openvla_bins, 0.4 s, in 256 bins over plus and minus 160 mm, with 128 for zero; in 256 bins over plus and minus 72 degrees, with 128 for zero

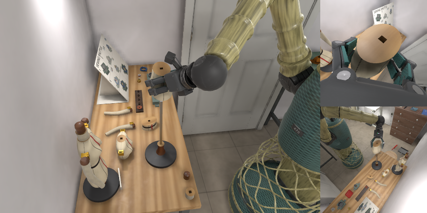R 6 -82 706, -49 0 87, 80 -39 45, 88. Base. Camera 1614, 0 -74 -67

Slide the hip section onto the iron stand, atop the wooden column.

129 140 138 128 128 128 180 128 128 128
